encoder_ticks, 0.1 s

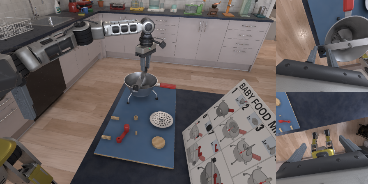R joints 141 28 -99 99 -44 98 -109, 331 -80 1222, 0 0 -100, 0 -100 0, 110. L joints 116 59 -121 43 105 -94 133, 470 581 1044, 0 0 -100, -46 -89 0, 31. Torso joints 413. Base. Camera 574 -219 1438, -14 81 -57, 98 18 2
3647,2364,920,3173,1549,3166,807,110,3364,2721,670,2537,3244,982,3563,31,413,0,0,2048

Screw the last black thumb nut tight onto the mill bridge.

3647,2364,919,3174,1549,3166,807,110,3364,2721,670,2537,3244,981,3564,0,413,0,0,2048
